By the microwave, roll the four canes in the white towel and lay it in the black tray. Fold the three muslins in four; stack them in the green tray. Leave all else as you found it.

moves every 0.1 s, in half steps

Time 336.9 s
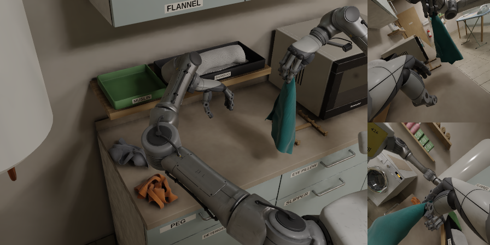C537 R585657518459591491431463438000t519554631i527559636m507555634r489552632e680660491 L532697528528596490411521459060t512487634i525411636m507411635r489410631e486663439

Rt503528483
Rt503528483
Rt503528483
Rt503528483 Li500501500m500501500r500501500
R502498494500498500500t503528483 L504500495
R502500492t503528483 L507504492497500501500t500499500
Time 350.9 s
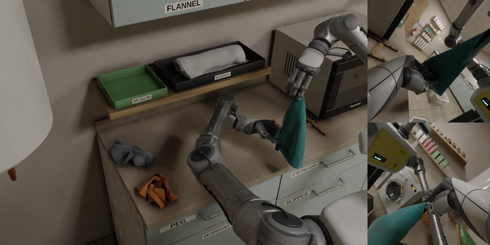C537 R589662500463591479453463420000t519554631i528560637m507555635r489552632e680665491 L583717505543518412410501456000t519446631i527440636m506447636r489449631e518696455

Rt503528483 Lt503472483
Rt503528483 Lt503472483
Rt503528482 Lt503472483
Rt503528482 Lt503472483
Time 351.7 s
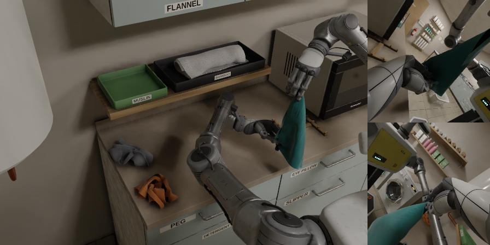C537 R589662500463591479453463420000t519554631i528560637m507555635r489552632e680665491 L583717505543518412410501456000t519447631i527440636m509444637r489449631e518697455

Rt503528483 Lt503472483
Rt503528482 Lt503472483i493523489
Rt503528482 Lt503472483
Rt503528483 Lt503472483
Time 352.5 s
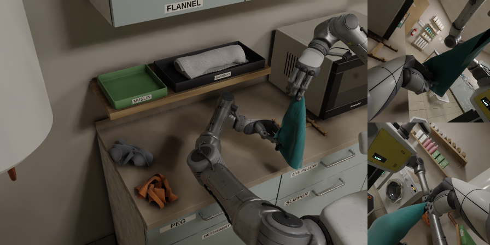C537 R589662500463591479453463420000t519554631i528560637m507555635r489552632e680665491 L583717505543518412410501456000t519447631i527440636m509444638r489449631e518697455

Rt503528482 Lt503472483
Rt503528482 L499496496t503472483
Rt503528483 L496496494502500501500t503472483
R499498496t503528483 L489494494506498502500t503472483
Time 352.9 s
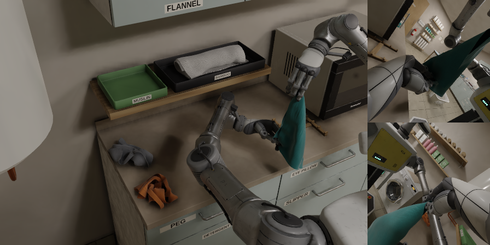C537 R589662500463591479453463420000t519554631i528560637m507555635r489552632e680665491 L583716505543518412410501456000t519447631i528440636m509444638r489449631e517696455

R499498496500502500500t503528483 L483492493511498504500t503472483
Rt503528483 L476488490515496505500t503472483
R499498496503504499500t503528483 L472486489517496505500t503472483
R497498495t503528482 L468486488519496506500t503472483
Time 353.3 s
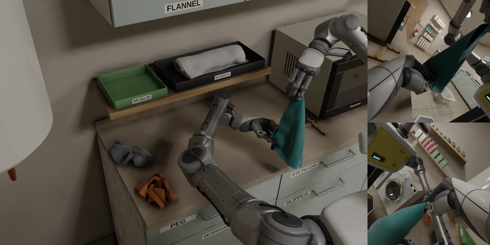C537 R589662500463591480452463421000t519554631i528560637m507555635r489552632e681665491 L579715504545528415411502454000t519447631i528440636m509444638r489449631e510695452

R497498495502504501500t503528482 L466484489521494507500t503472483
R497498495502504501500t503528483 L462482488524494510500t503472483
R497498495504506501500t503528483 L459482489526494510500t503472483
R497498495504506499500t503528483 L461480490527494509500t503472483
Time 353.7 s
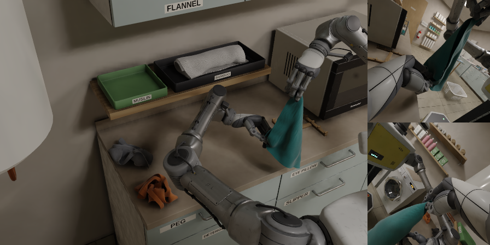C537 R588662499463591483449465421000t519554631i528560637m507555635r489552632e682665491 L571713502545545423413504451000t519446631i528440636m509444638r489449631e499691447

R497498495503506499500t503528483 L463480490527494509500t503472483
R497498495502506501500t503528483i492474487 L465480491526494510500t503472483
R497500495504506501500t503528483 L466480493526494510500t503472483
R498498493504506501500t503528483 L472480497526494510500t503472483
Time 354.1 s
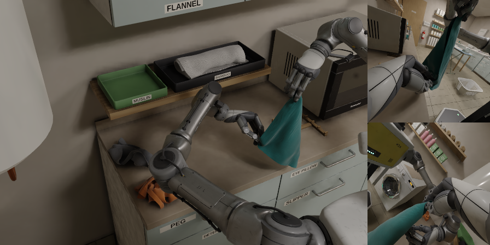C537 R587662499462592487446466423000t519554631i527560637m507555635r489552632e684664491 L563710501545561435415507448000t519446631i528440636m509443638r489449631e489687440

R498498493503506499500t503528483 L477480499524496512500t503472483
R498498493503506499500t503528483 L480482502522498511500t503472483e486476491
R496498494504508501500t503528483 L484482505520498511500t503472483e489474494
R496498494504508501500t503528483 L484482510520498509500t503472483m496518490e492476498
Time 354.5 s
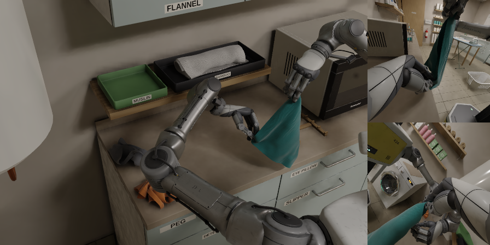C537 R586662498462592490443468425000t519554631i527560637m507555635r489552632e685664490 L559707502541573446415509448000t519446631i528440636m509443638r489449631e484682437

R494500492504508501500t503528483 L485482514520498509500t503472483e496482499
R490500491506508502500t503528483 L482480517520498509500t503472483
R489500488506508500500t503528483 L481480519520498511500t503472483
R489500488506508500500t503528483 L481480521522498511500t503472483
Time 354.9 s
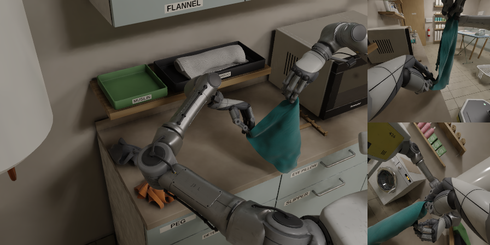C537 R584662497461592496438470428000t520555631i527561637m507555635r489552632e687664490 L554704507536584459416511448000t519446631i528440636m506444638r489449631e483678436

R489500488506508502500t503528483 L482480524522500509500t503472483
R487502487506508502500t503528483 L482478524520500509500t503472483
R487502487504510499500t503528483 L481480526520498511500t503472483
R485502487506510500500t503528483 L481480526520498511500t503472483
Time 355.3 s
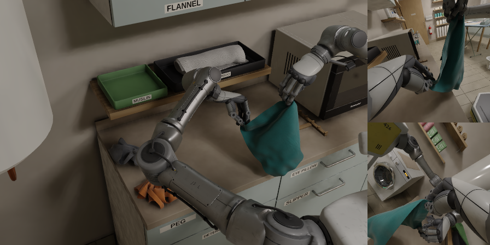C537 R581663496461592502433473431000t520555631i527561637m507555635r489552632e688663490 L550700513530591472415513449000t519446631i528440636m506444638r489449631e483674436

R486500485506510502500t503528483e503490499 L482478524520498511500t503473483
R485502487506510502500t503528483 L484478522520498509500t503473483
R487502487506510500500t503527483i493472487 L487480521520498509500t503473483
R487502487506510500500t503527483 L488478519520500511500t503473484
